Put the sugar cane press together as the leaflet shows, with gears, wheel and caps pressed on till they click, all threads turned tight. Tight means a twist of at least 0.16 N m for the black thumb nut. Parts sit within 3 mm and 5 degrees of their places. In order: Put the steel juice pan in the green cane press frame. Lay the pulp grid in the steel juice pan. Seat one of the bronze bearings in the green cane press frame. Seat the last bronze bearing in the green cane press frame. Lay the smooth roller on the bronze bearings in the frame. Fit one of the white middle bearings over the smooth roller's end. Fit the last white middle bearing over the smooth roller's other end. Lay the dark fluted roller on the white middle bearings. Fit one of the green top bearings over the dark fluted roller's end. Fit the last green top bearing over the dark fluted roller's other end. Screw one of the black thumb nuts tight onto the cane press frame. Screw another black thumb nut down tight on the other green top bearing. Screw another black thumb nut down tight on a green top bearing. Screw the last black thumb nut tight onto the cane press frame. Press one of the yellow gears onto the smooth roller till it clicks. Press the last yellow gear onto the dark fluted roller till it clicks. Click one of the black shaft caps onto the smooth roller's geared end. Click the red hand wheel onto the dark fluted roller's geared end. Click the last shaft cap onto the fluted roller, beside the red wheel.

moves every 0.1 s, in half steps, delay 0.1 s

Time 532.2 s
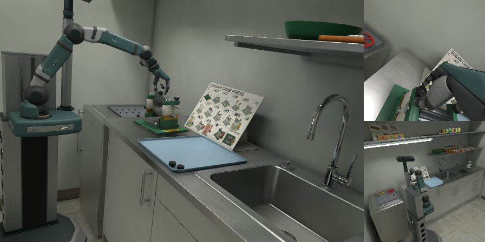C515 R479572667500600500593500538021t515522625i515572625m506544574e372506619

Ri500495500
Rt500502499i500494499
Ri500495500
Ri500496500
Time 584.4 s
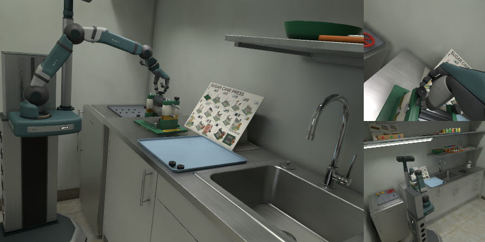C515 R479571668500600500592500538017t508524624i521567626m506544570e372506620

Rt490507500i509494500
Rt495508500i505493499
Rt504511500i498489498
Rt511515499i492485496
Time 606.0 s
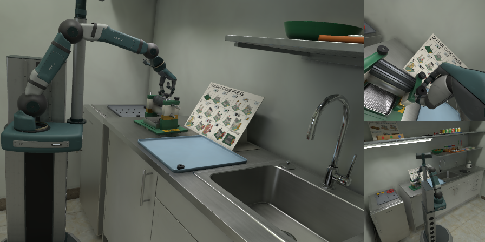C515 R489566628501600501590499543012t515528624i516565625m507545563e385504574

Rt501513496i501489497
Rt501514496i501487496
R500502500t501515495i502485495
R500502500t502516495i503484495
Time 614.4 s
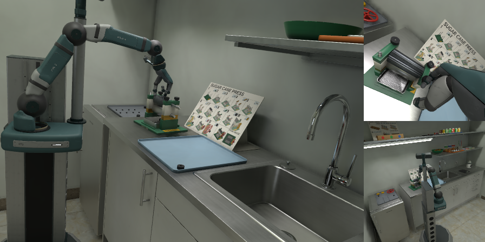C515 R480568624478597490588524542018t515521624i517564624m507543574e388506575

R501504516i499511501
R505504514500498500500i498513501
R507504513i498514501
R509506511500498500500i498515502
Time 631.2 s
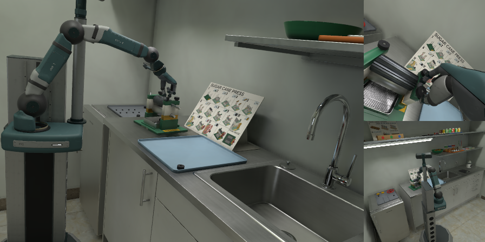C515 R489571628500600500590500543003t502533624i527558625m507545569e386505574

Rt516512497i495489494
hold
Rt512514497i495488494
Rt510507499i498494497
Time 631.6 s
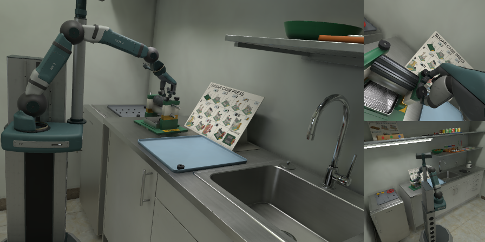C515 R489571628500600500590500544004t501532623i524558624m507545569e386505574

Rt506497501i501503500
Rt505493502i502507501
Rt506493501i500507501
Rt506494501i496506501
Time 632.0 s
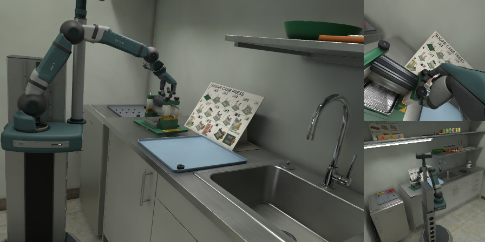C515 R489571628500600500590500543011t504528624i525563625m507545569e386505574

Rt508496500i493504500
Rt508498500i492502500
Rt499501500i501500500
Rt502501500i498501500m500499504
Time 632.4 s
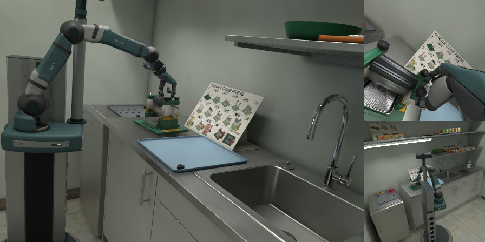C515 R489571628500600500590500543018t513523624i517568625m507545569e386505574

Rt502501500i497502500m499499505
Rt504498500i496504500
Rt503496500i498504500
hold
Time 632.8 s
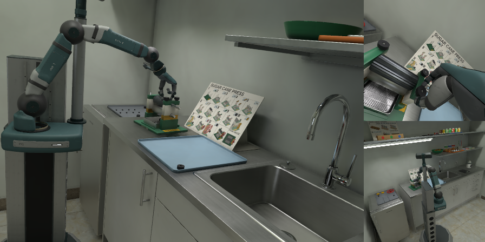C515 R489571628500600500590500543019t514523624i516571625m506544574e386505574

hold
R500498500t500499500
R502480496
R507456487500502500500
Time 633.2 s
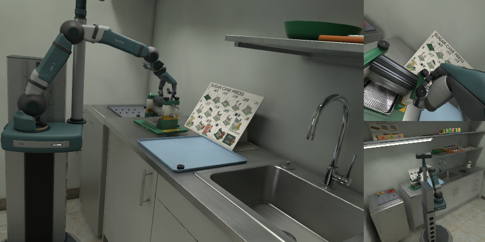C515 R489571628500600500590500543023t515520624i516572625m506544574e386505574

R521464462500508500500
R539496433500514500500
R549522412500518500500
R549530406500520500500
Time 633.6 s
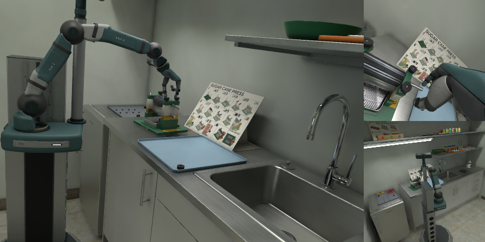C515 R495566618500600500593500536023t515520624i516573625m506544574e387505572

R544532404500520500500
R542534402500518500500
R540534398500518500500
R534532397500518500500
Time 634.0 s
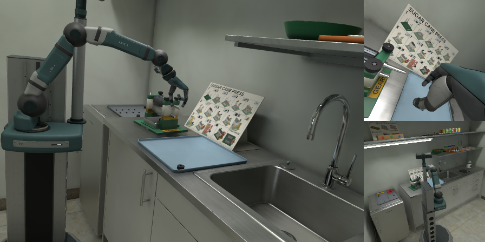C515 R505573598500600500597500523023t515520624i516573625m506544574e392506568

R530532395500518500500
R528532395500518498500
R524532394500518498500
R520532394500518500500
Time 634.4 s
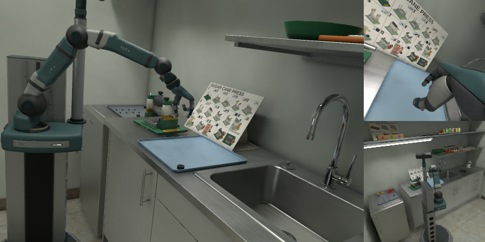C515 R511581577500600500600500509023t515520624i516573625m506544574e396508563

R517532392500518500500
R513532393498518500500
R507532393498518500500
R505532391500518500500
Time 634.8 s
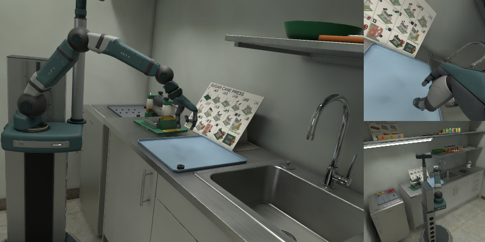C515 R514587555500600500600500495023t515520624i516573625m506544574e400511557

R501532392500518500500
R499530392500518498500
R494530394498518498500
R490530396498516500500
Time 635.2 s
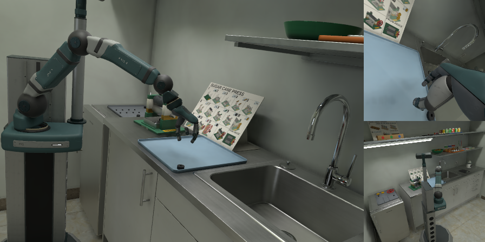C515 R515594533500600500598500482023t515520624i516573625m506544574e403513550

R488528407500514500500
R489524419500514500500
R491516437500510500500
R490512453500508500500
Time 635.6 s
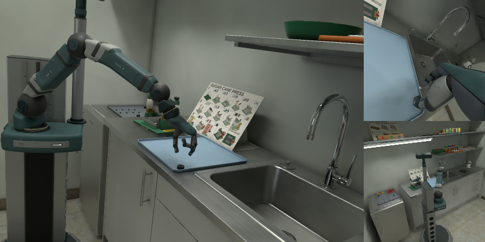C515 R513600514500600500596500471023t515520624i516573625m506544574e404516543

R494508472
hold
R498500496
hold
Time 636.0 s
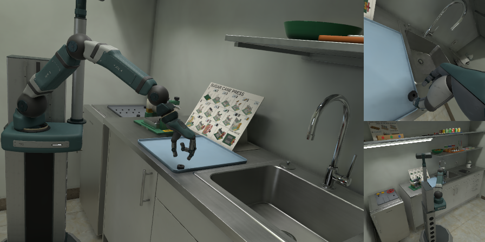C515 R512601510500600500595500469023t515520624i516573625m506544574e405517541

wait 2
Rt500503500i500498500
Rt500512500i500488500
Rt500512500
Rt500512500i501487500
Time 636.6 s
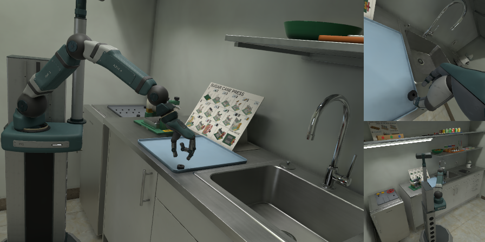C515 R512601510500600500595500469018t515524625i516570626m506544574e405517541

Rt500504500i500494500
Rt500504500i500495500
Rt500500499i500498499
Rt500506498i501493498m500499499
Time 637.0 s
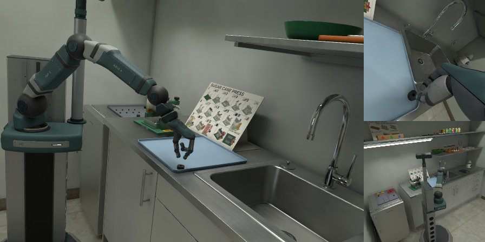C515 R512601510500600500595500469002t515534625i516557626m506544574e405517541

Rt499501500i500498500m500499500
Rt500506499i501494499m500500499
Rt501510497i502490496m500500497
R500510498t500500501i500503500m500500501
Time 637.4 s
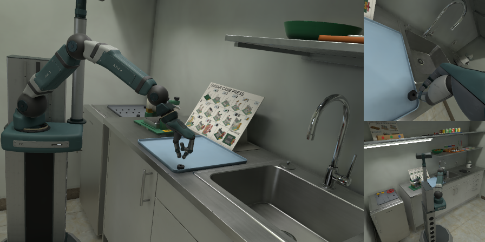C515 R512601510500600500595500469000t515538624i517552625m506544573e405517541

R500524498
R500530498500500500500
R502524498t500499500
R500516500
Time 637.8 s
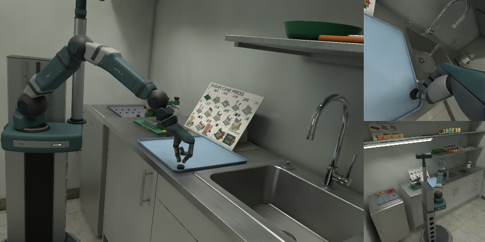C515 R512606509500600500595500469000t515537625i517556625m506543574e406518540

R500512500
R500512500
R500512500
R498510500
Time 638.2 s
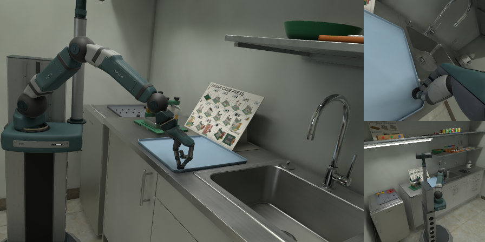C515 R512608509500600500595500469000t515537624i517556625m506543574e407519540

Rt500502500
Rt500505499i500496499m500500498
Rt501509497i501492497m500500497
Rt501510497i501491497
Rt501506498i501496498m500500497
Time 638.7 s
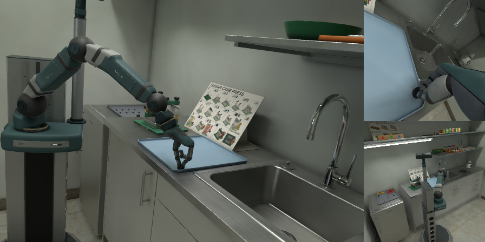C515 R512609509500600500595500469000t515540624i517553624m506543573e407519540

Rm500500497
Rt501504499i501497499m500500497
Rt501505499i501496499m500500497
R496506502t501506498i501494498m500500497
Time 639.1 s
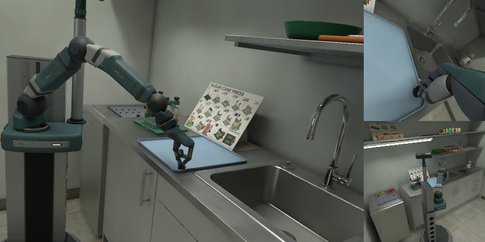C515 R512609509500600500595500469000t515542623i517553624m506544569e407519540

R494504504t500505498i500495498m500500497
R491504509t500503499i500496499m500500497
R489504511500498500500t500502499i500498499m500500497
R489504511m500501498
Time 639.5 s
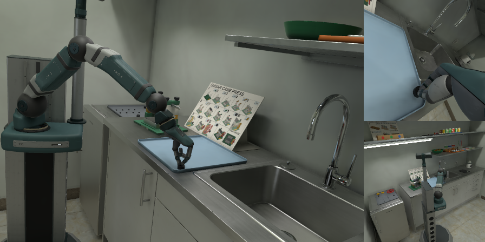C515 R511609510500600500595500469000t515542623i517553624m506544566e406518540

R489504511t501501500i500499500
R491504511i500498500m500500501
R489504511500498502500t501504499i501495499
R489506509t500496501i500503501m500499503
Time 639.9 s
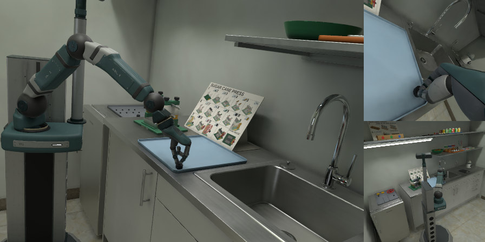C515 R509609512501600500595499470000t515541623i516554625m506545564e405516541

R489506509i499504501m500499506
R491506507
Ri499503501
Rm500500502
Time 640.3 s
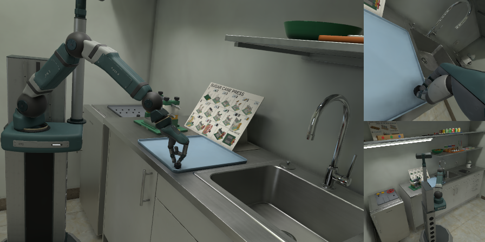C515 R507608514500600500596500470000t515538624i516556625m506543570e403515542

R500500500500500500500m500500502
Ri499503501m500500502
Rm500500502
Rm500500502
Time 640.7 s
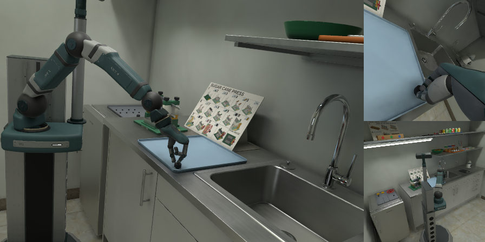C515 R507608514501600500596499470000t515537624i516557626m506543572e403515542

Ri500501500
hold
R500492498
R500482498
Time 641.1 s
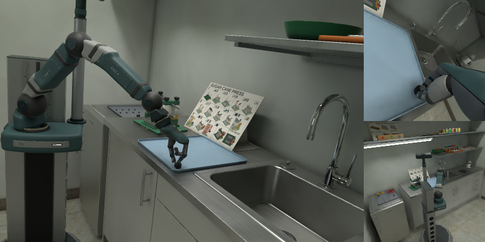C515 R507608514501600500596499470000t515537624i516557626m506543574e403515542

R500482500i500499500
hold
hold
hold
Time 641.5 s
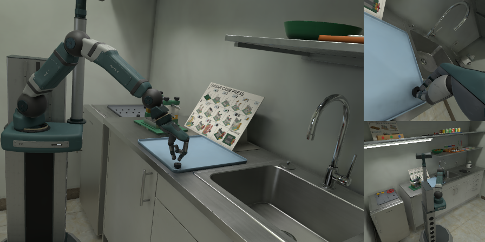C515 R507606514500600500596500470000t515537624i516557626m506543574e402514542

hold
R502490498t500495500i499504500
R504480498t500483500i499516500
R506476498
R504480500
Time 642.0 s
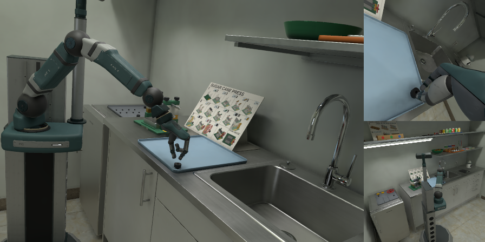C515 R508604514500600500596500470005t515532624i515561626m506543574e402514542

R504488500
hold
hold
hold
hold
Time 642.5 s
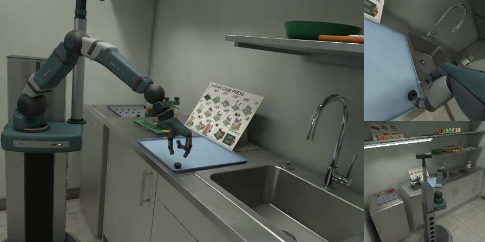C515 R508601514500600500596500470022t515520624i515573626m506543574e402514543

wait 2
R500518498t500502500i500499499
R502534498
R502540500i500499500
R500536500
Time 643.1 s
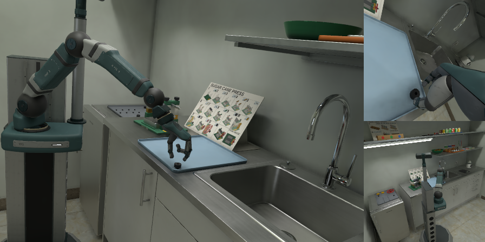C515 R509606513500600500596500470020t515522624i515571625m506543574e403515542

R500532500
R500528500
R500516500
hold
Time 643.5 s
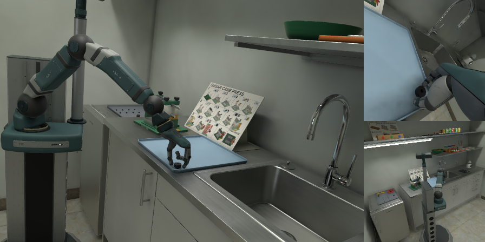C515 R509612514500600500596500470020t515522624i515572626m506543574e406517541

hold
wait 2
Rt500505500i500494500
hold
Ri500494500
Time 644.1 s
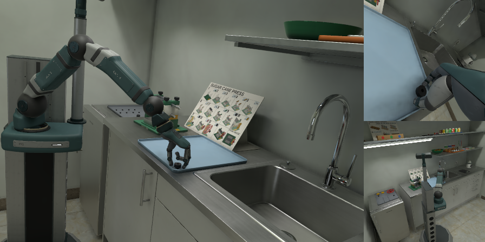C515 R509612514500600500596500470019t515523624i515571626m506543574e406517541

Rt500504500i500494500
Rt500504500i500498500
Rt501505499i501493498
Rt501511497i502488496m500500497
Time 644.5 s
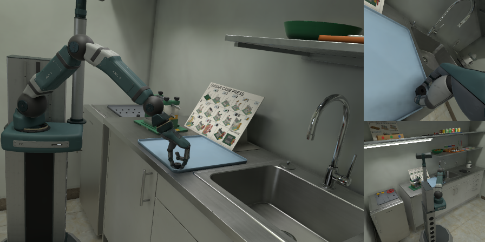C515 R509612514500600500596500470012t515527625i515566626m506543574e406517541

Rt502516495i503482494
Rt501517495i502484495m500500497
Rt501517495i502483495m500500497
R500492500m500500497
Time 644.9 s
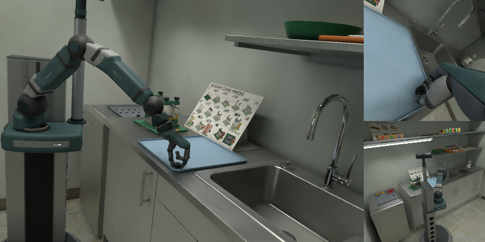C515 R509612514500600500596500470010t515528624i516564625m506543571e406517541

R500478500m500500497
R498456498
R497434492t502517495m500500497
R497416484500502502500
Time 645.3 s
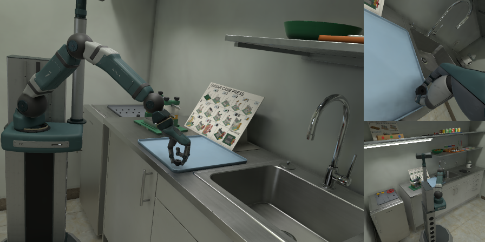C515 R509608513500600500596500470010t515528624i515564626m506543568e404516542

R496406474500504502500
R493402468500506500500m500500497
R491400469500506500500
R491402469500506500500
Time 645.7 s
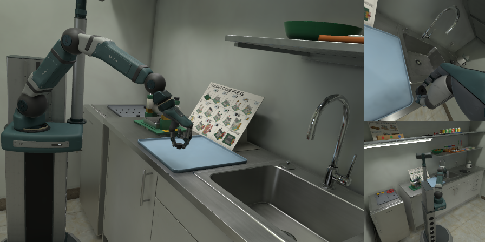C515 R508588509500600500595500468010t515528624i515564626m506543565e399512542

R493406468500506500500m500501499
R494414470
R492426475500504500500
R494442478500504500500
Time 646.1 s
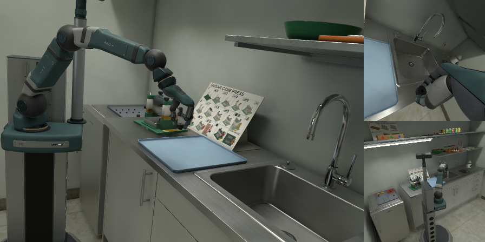C515 R506568502500600500593500464011t515528624i515564626m507544563e395510541

R495458484
R497474490
hold
R500498498
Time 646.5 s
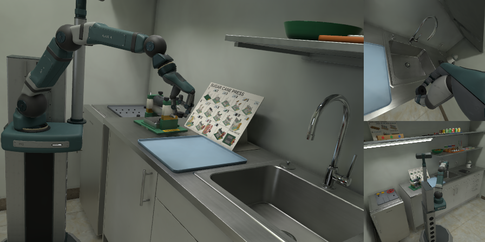C515 R505559499500600500593500462011t515528624i515564626m507544563e395510540

hold
hold
hold
B498500500
B493500502
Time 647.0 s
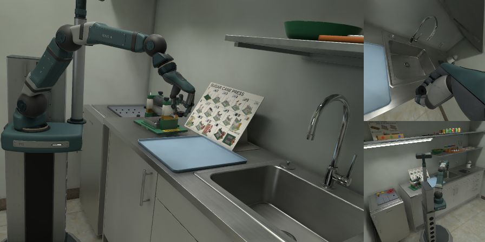C515 R505558499500600500593500462011t515528624i515564626m507544563e395510540

B485500503
B477500505
B468500507
B461500509
